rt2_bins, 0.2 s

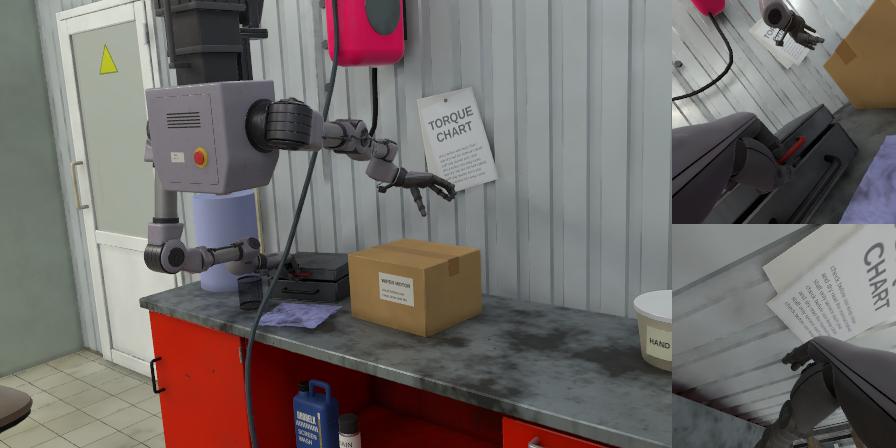R 761 -165 303, 7 -60 -79, 90 -31 32, 96, tips 15 -12 123, 26 105 124, 5 106 125, -16 106 122, -40 102 103. L 473 209 87, 58 -13 -81, -79 17 -59, 0, tips 17 -43 123, 21 -58 128, 5 -43 122, -12 -42 59, -28 -39 53. Base. Camera -1123 -1322 680, 75 63 -19, 63 -77 -7

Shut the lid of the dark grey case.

0 128 128 128 128 128 128 0 128 128 128 128 128 128 128 128 128 128 128 128 128 128 128 126 128 133 128 128 128 221 128 137 129 129 119 128 128 119 129 128 129 132 128 129 131 128 128 128
